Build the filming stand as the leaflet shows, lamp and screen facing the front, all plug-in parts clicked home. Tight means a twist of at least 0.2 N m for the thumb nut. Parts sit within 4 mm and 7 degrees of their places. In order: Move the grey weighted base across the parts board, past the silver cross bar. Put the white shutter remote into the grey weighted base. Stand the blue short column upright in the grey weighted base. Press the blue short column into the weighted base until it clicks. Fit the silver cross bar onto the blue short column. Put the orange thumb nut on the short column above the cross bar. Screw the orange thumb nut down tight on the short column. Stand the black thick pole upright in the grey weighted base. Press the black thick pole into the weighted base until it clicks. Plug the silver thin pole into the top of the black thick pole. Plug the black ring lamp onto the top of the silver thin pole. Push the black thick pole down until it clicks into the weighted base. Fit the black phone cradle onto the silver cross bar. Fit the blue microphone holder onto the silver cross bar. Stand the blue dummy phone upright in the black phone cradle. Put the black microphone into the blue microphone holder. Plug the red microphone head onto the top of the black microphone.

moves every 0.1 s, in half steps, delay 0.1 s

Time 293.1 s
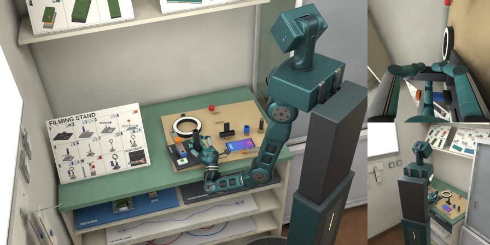C539 R492823608463490592449585489024t500483649i514508649m476514653e554803536

Rt500501500i498499499
Ri499500500m513492495
Rt500499501i501501501m511493496
R498510499t500498501i502502501m509494497
R498508499i503503501m508495497
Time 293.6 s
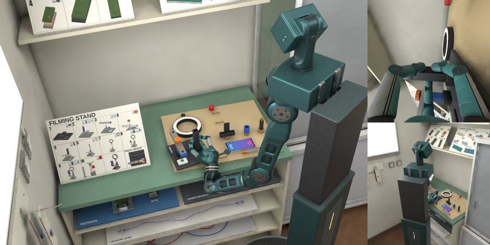C539 R492823608463490592449586489024t500482651i514508650m476514653e553803536

R500502500499498497500t500498500i504504501m507495497
R500498500501498498500t500497501i505504502m506496498
R500494500i504503502m506496498
R500492500502500501500t500502499i497500499m510494496
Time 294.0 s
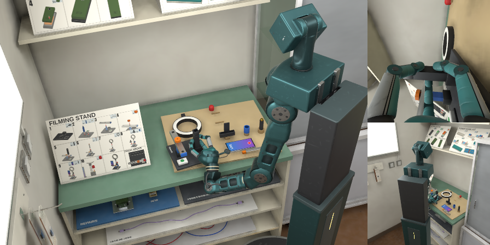C539 R492823608462491592451586488029t500480651i518510651m476514653e555803536

R500492500t500504499i495497498m511494496
R500496500502500501500i494496498
R500498500t500504499i494497498m511493496
Ri495497498m511494496
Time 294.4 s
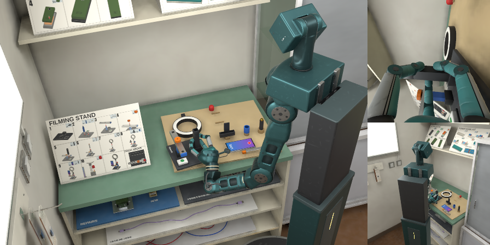C539 R492822608462490592450586489027t500480651i517510651m477513653e555803536

Rt500502499i497499499m509495497
Rt500501499i499500499m507496497
Rt500499500i500501500m506496498
R500502500
Rt500501499i498499499m508495497
R500504500t500503499i496498499m509494496
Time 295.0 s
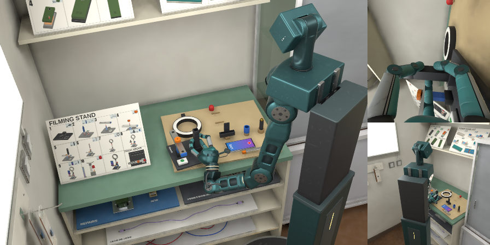C539 R492822608462489592450586489029t500479651i518510651m477513653e555803536

R500504500
R500504500t500504499i495497498m511493495
hold
R500502500t500503499i496498498m510494496
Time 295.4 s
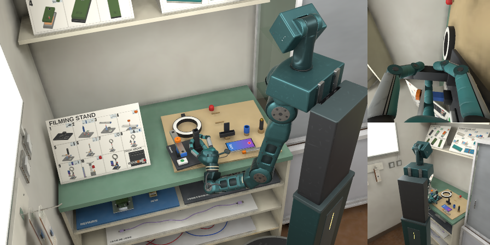C539 R492823608462489592450586489027t500480651i517510651m477513653e554803536

Rt500502500i497499499m509495497
Rt500501499i498499499m508495497
Rt500501499i499500499m507495497
Rt500501500i499500500m504498499
Rt500500501m501500500
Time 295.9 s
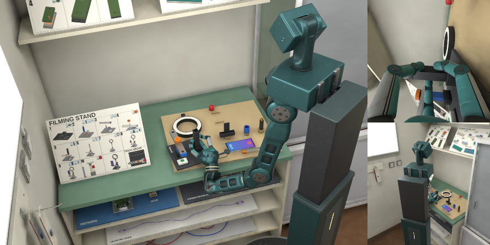C539 R492823608462489592450586489028t500480651i518510651m477513653e554803536

Rt500499500i501500500m499500500
Rt500498500i501501500m499501500
Rt500497500i502501500m499501500
Rt500497500i503502500m498501499
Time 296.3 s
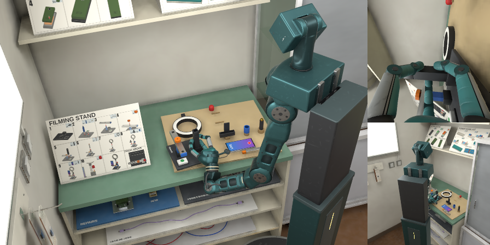C539 R492823608462489592450586489031t500479652i518511651m475514654e554803536

Rt500492500i508505500m495503499
Rt500492500i508505501m496502499
Rt500494501m499501500
Rt500497501
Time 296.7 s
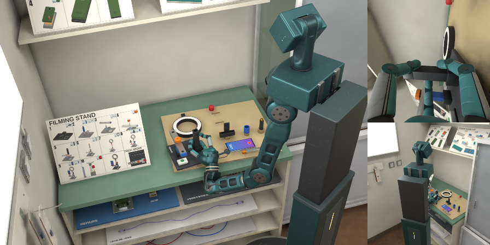C539 R492823608462489592450586489045t500470652i526515652m471517652e554803536

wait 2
R502500496
R504502491
R509502482
R513502473498500499500
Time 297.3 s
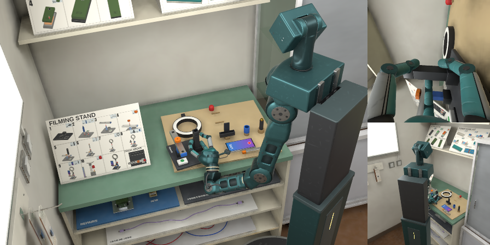C539 R492823607462490592450586489047t500468653i527516652m472516653e555803536

R515498470491500496500t500501499i499500500m502499499
R517492470485500490500t500506498i493496498m508495497
R518482478477498484500t500502500i499499500m502499500
R517474484471496481500t500503500i495497499m505497499
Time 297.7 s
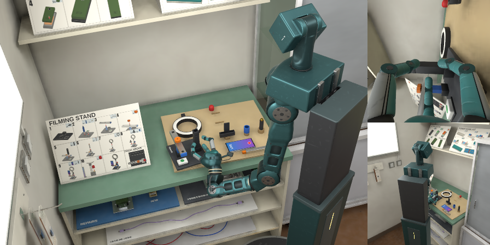C539 R495823601462496592453587484043t500470652i526515652m474515652e563804533

R516468490468496480500t500510497i488493496m512493496
R513464495468496480500t500499501i501501501m499501501
R508462502467496477500
R506464505467494477500
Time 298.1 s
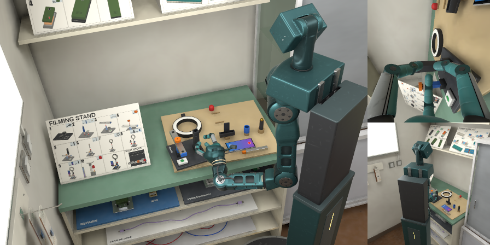C539 R498818599461522589466587464025t500477650i518510650m483510650e578803530

R505466507468494480500
R503468508468494480500
R500470509468494480500
R498472508469492478500
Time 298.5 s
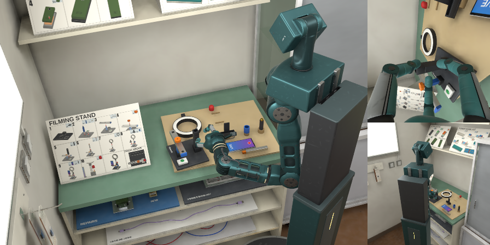C539 R499812600463548579481580443041t500471653i525514652m476514652e581803528

R496474507467490477500
R493476505467490477500
R490478506469492478500
R488482505469492478500
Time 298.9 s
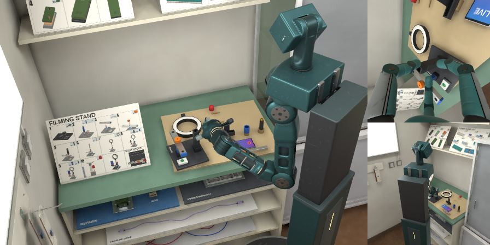C539 R499807601467570563497566425041t500471653i525514652m475514653e573804529

R485484508467490477500
R481484511467490477500
R478484513467490477500
R476486517467490477500
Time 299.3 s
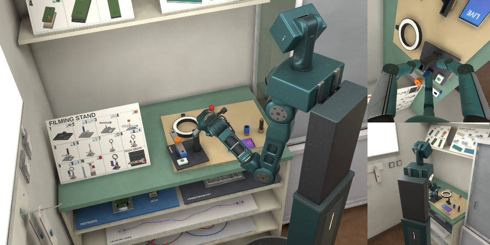C539 R496804602477587544511547412041t500471653i525514652m475514653e557803537

R477488520466488479500
R479494519468488480500
R482500518468488480500
R485506517470488480500
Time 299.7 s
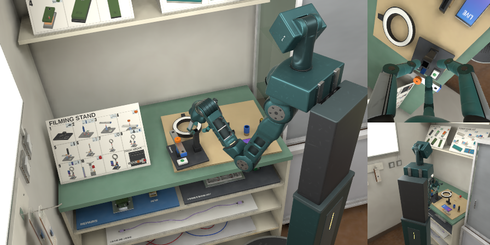C539 R492802605488597520524523406041t500471653i525514652m475514653e540797551

R490508515474490485500
R493508510481492488500
R496504504489496495500
hold
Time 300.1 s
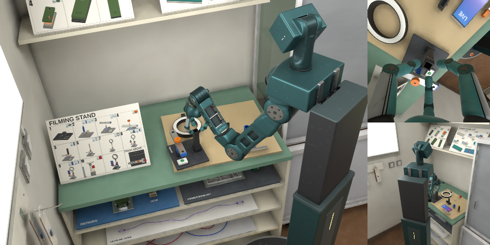C539 R489803607499600502532502405041t500471653i525514652m475514653e532792560

hold
hold
hold
hold
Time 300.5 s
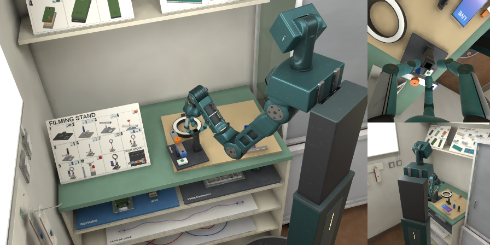C539 R489803607500600500533500406041t500471653i525514652m475514653e532791561

R500506500
R502514501
R503522499
R503526499
R501524498
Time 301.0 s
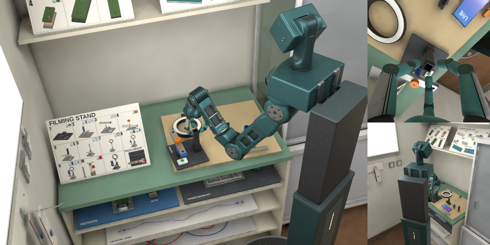C539 R489806608500600500533500406041t500471653i525514652m475514653e533792560

R500516500
R500508500
hold
hold
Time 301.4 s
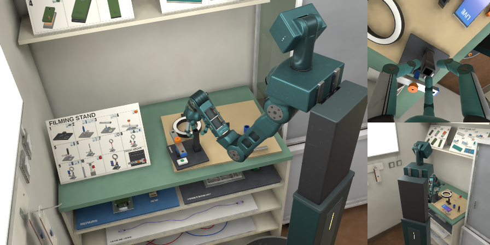C539 R490809607500600500533500406041t500471653i525514652m475514653e535793558

Rt500504500i498499500m503499500
Rt500506500i493496500m504497500
Rt500506500i491495500
Rt500506500i496498500m505497500
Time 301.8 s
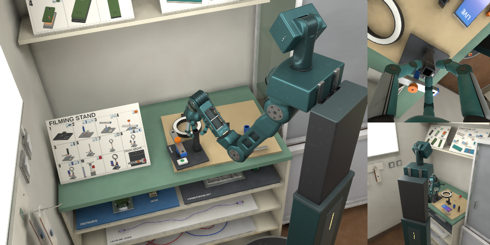C539 R490810607500600500533500406033t500476653i521512653m478513653e535793558

Rt500505500i496498500m505497500
Rt500502499i499499499m501499499
Rt500509496i487493494m511494495
Rt500516492i479488488m520489489
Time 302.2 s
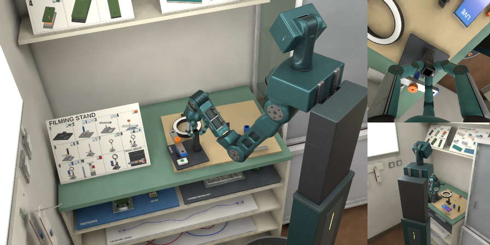C539 R490809607500600500533500406027t500479653i518511653m480511653e535793558

Rt500517491i478487486m522488487
Rt500515492i479488487
Rt500508496i485492492m515492492
Ri485492492m515492492
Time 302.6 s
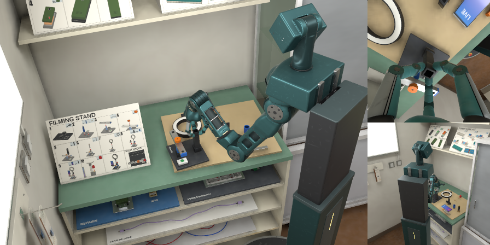C539 R490810607500600500533500406022t500482651i516510652m481511652e535793558

Rt500508496i484491491m516492491
R500500500t500510496i483491491m517491491
R500502500i482491491m518491491
R500504500t500510495i482491490m518491490
R500508500t500510495i482491490m518491490
R500512500i482491491m518492491
R501516498i481491490m519491491
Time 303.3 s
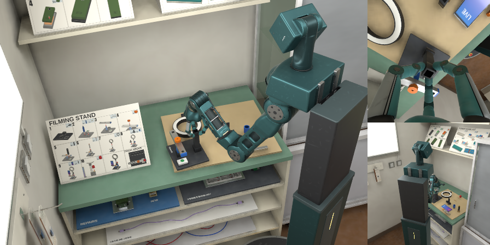C539 R490810608500600500533500406022t500482651i516510652m482511651e535794558

R501520498t500512494i478489487m522489488
R500522500499500497500t500514493i475487484m525488485
R500522500t500515493i473487483m527487484
Rt500518491i474485483m526485484
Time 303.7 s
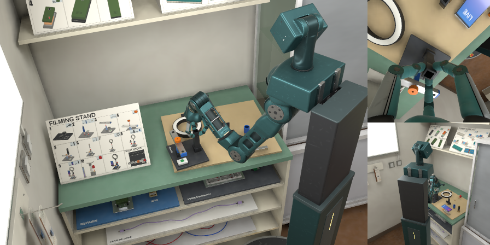C539 R490811608500600501533501405020t500484650i516509651m482510651e536794558

Rm526485483
Ri473485482
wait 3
R500514496
R500510496
R500504496
R500500496
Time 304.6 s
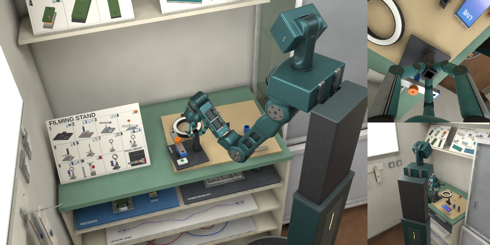C539 R490811608500600501533501405020t500484650i516509651m482510651e535794558

R500496496
R502494496
R502492496
Ri474485483m525485485
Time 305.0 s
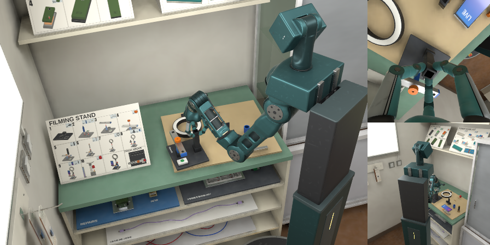C539 R490811608501600500533500405020t500484650i516509651m482510651e535794558

hold
Rt500516491i475486484m524486485
Rt500515492i476486485m523486486
Rt500511494i482489489m518490490
Rt500504498i493496497m506496497
Rt500499500i501500500m499500500
R500496496t500499500
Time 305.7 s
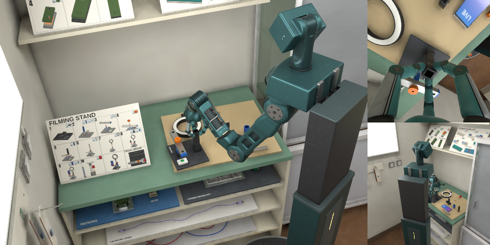C539 R490810608501600500533500405023t500483651i517510652m481511652e535793558

Rt500499500i501501500m499501500
Rt500499499i501501499m499501499
R501498498t500494500i505503500m495503500
Rt500491500i507504499m494504500
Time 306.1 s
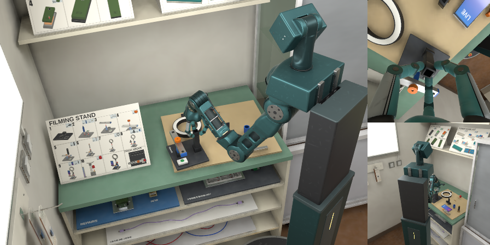C539 R490810607501600500533500405028t500479651i519511652m479512651e535793558

Rt500491501i506503500m496502501
Rt500495501
Rt500499501i501500501
R500502500
R500504500
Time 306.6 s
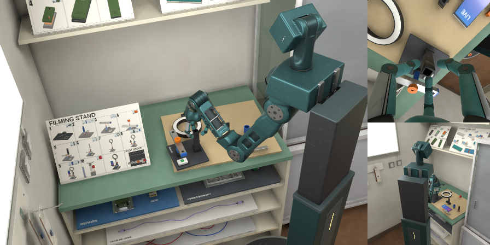C539 R490810607501600500533500406042t500470652i526515652m475515652e535793558

R500500500
R503492499
R507478499501502503500
R517468497504508504500t500503500i497498500m502499500
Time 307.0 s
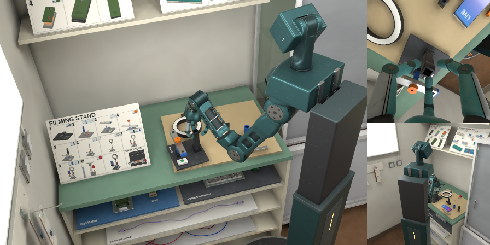C539 R490810607501600500533500406042t500471653i525515653m475515652e535793558

R537468494508516506500t500503499i496497499m504498499
R555474492509522509500t500511496i487492494m513492495
R567488491510528512500t500501500i498499500m501499500
R572500491510532512500t500506498i492496497m507496497
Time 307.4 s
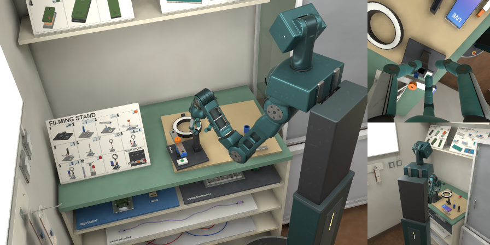C539 R496804606496600505523506403031t500476651i520512651m479512651e538795557

R571516493510534512500t500496502i506503503m495503503
R566528497510534512500m496502502
R566536502511534510500
R566538502509536509500
